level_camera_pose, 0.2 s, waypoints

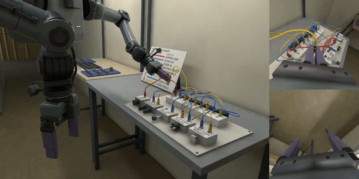R -185 298 477, 0 100 0, 23 0 97, 94. L 181 270 1067, 73 53 -44, -52 1 -86, 11. Base. Camera 456, 0 30 95, 100 -1 0
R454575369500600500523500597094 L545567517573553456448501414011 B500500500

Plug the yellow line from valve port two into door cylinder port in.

L542570504581545462457501410000
